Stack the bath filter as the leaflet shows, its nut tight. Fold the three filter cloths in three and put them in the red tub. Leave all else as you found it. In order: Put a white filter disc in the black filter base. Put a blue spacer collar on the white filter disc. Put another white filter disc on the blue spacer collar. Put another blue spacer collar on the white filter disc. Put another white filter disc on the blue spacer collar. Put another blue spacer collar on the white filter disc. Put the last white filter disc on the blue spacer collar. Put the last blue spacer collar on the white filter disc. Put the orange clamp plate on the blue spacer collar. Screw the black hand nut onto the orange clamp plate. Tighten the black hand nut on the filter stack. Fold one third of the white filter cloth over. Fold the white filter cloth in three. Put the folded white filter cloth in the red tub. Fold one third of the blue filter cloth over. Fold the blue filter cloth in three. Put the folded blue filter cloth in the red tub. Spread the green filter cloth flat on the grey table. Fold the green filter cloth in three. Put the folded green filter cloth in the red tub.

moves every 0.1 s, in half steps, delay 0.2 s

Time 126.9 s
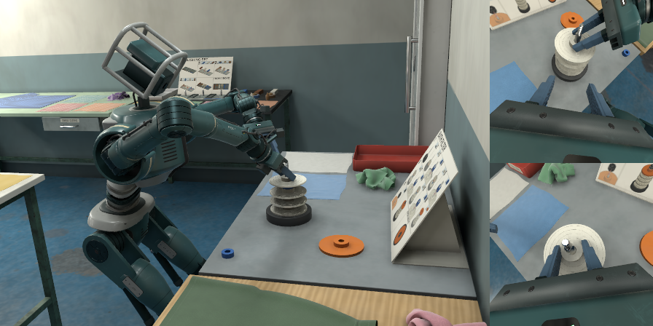C518 R528644646558572539556499417039e453572572 L513634676529571435409500459061e487605785

hold
hold
hold
R500500500500500500523
hold
hold
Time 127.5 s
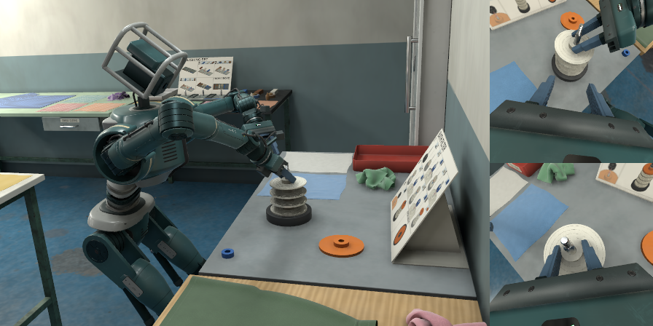C518 R528645646558571539556499417039e454573572 L513634676529571435409500459061e487605785

hold
hold
hold
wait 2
R497496497
R492490494
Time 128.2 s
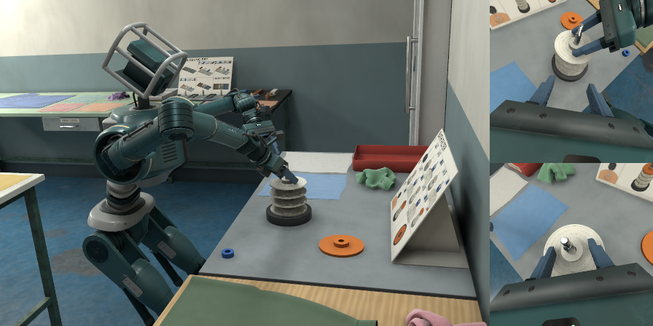C518 R528645646558571539556499417062e454573572 L513634676529571435409500459061e487605785

R482480488e479482491
R477472483
R474468482e466490474
R473468478e463504464
R473472468
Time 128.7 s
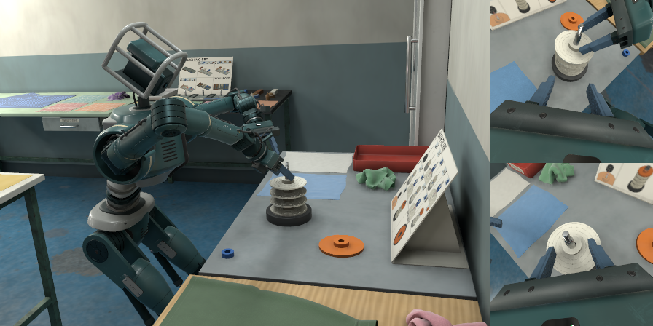C518 R524641643558571539556499417062e450570570 L513634676529571435409500459061e487605785

R473476455
R478486440
R482494424
R483498413e437548442
R480500412e434556445
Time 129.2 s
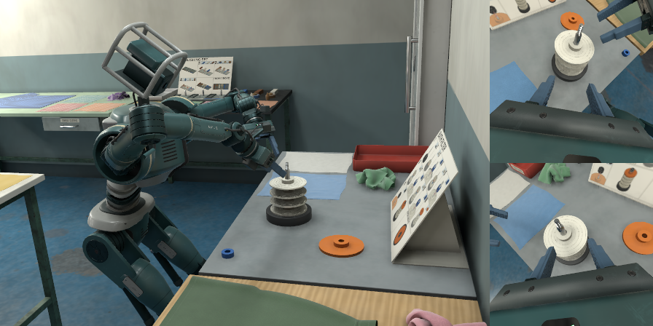C518 R518635629559571539556499417062e435574557 L513634676529571435409500459061e487605785

R476510417e434552454
R470518425e434544464
R458530437e431550467
R448538446e428562470
R443546449
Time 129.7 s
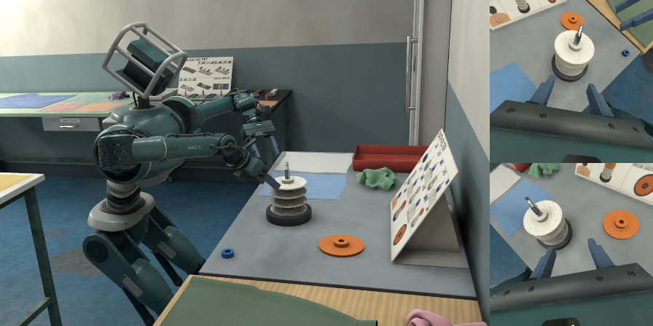C518 R510638609559571539556499417062e417587545 L513634676529571435409500459061e487605785

R441546452501500502500
R439550452
R439548452
R438550453
R440548454
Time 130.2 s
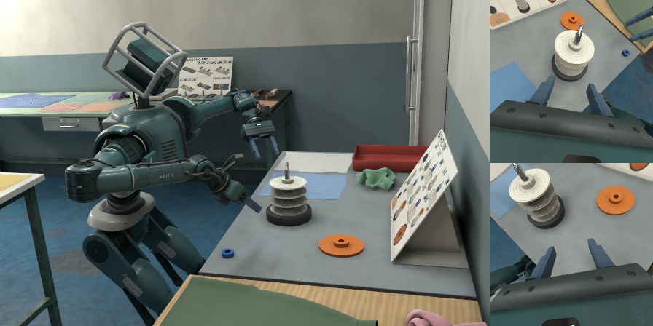C518 R494650597558571540556500417062e395603541 L513634676529571435409500459061e487605785

R443550457
R450548460501500502500
R461546471
R476540482e475504509
R489530490e492494502
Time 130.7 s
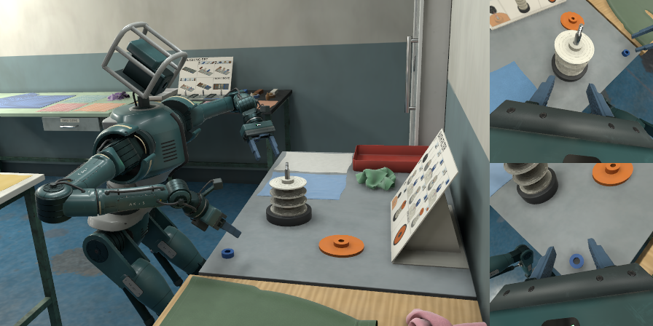C518 R480662587558571540556501417062e376614546 L513634676529571435409500459061e487605785

R497520497
hold
R500502500
hold
hold
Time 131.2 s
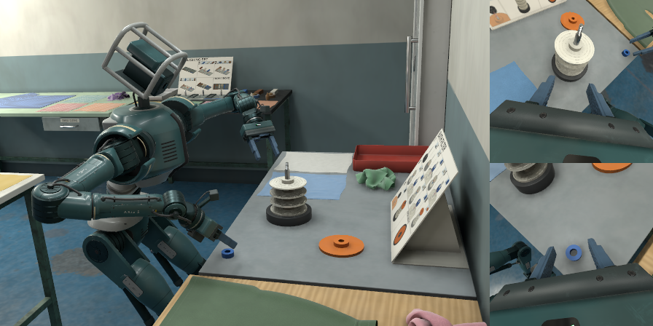C518 R479667586558571540556501417062e375614546 L513633676529571435409500459061e487605785

R500504500
R502510501
R502518501
R502524501
R501528502
R501528502
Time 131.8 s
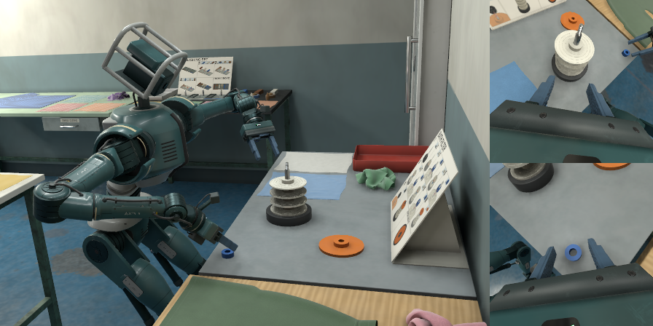C518 R479670586558571540556501417062e377613545 L513634676529571435409500459061e487605785

R501522502498500501500
R500516500
R502510499e507492496
R500508500e507492496
R500504500e504496499
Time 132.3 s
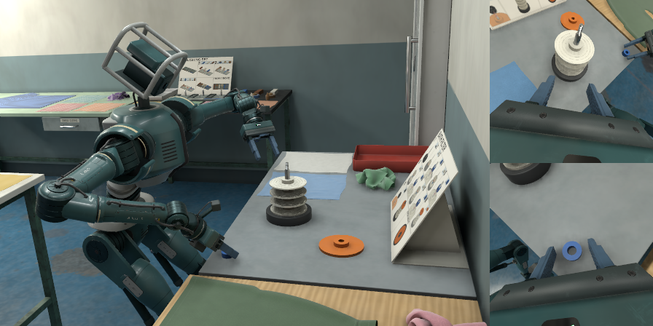C518 R479676586557572540556500417062e379612545 L513634676529571435409500459061e487605785

Re501498498
hold
R500500500500500500496
hold
R500500500500500500496
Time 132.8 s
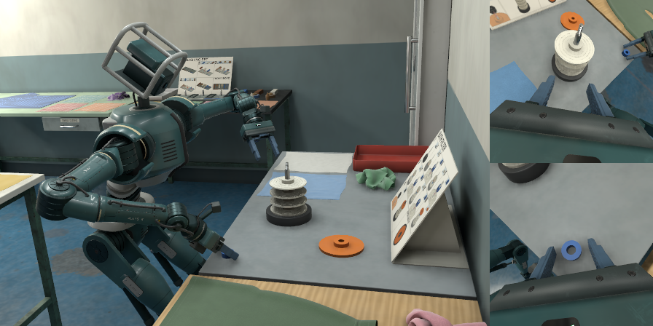C518 R479676586557572540556500417062e380611544 L513634676529571435409500459061e487605785

R500500500500500500496
R500500500500500500496
R500500500500500500496
R500500500500500500496
R500500500500500500496
